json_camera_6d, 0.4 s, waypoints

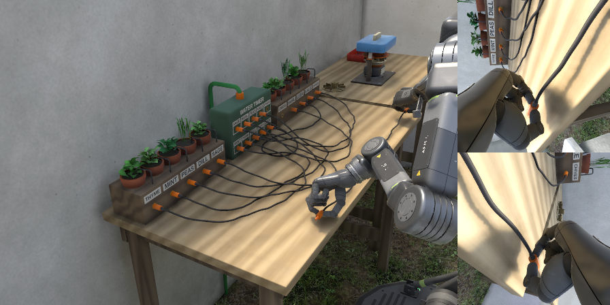R 697 -161 1814, 44 40 80, -80 -23 55, 2, tips 18 34 106, 19 59 108, 6 44 64, -10 40 58, -21 40 52. L 237 169 1209, -34 93 -15, 82 21 -53, 2, tips 18 -34 106, 19 -59 108, 6 -44 65, -10 -41 58, -21 -40 53. Base. Camera 1524, -6 -89 -44
{"right": {"position": [0.697, -0.161, 1.814], "rotation": [-0.406, 0.886, -0.225, -0.802, -0.227, 0.553], "gripper": 0.002, "thumb": [0.018, 0.034, 0.106], "index": [0.019, 0.059, 0.108], "middle": [0.006, 0.044, 0.064], "ring": [-0.010, 0.040, 0.058], "little": [-0.021, 0.040, 0.052]}, "left": {"position": [0.237, 0.169, 1.209], "rotation": [0.461, 0.306, 0.833, 0.820, 0.212, -0.531], "gripper": 0.002, "thumb": [0.018, -0.034, 0.106], "index": [0.019, -0.059, 0.108], "middle": [0.006, -0.044, 0.065], "ring": [-0.010, -0.041, 0.058], "little": [-0.021, -0.040, 0.053]}, "base": [0.000, 0.000, 0.000]}

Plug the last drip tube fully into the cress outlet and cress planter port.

{"right": {"position": [0.629, -0.191, 1.831], "rotation": [-0.250, 0.918, -0.307, -0.914, -0.119, 0.389], "gripper": 0.000, "thumb": [0.018, 0.037, 0.105], "index": [0.019, 0.054, 0.106], "middle": [0.006, 0.045, 0.063], "ring": [-0.010, 0.042, 0.057], "little": [-0.021, 0.041, 0.051]}, "left": {"position": [0.188, 0.111, 1.246], "rotation": [0.586, 0.357, 0.727, 0.678, 0.276, -0.682], "gripper": 0.000, "thumb": [0.018, -0.037, 0.104], "index": [0.019, -0.055, 0.106], "middle": [0.006, -0.045, 0.063], "ring": [-0.011, -0.042, 0.056], "little": [-0.021, -0.041, 0.051]}, "base": [0.000, 0.000, 0.000]}
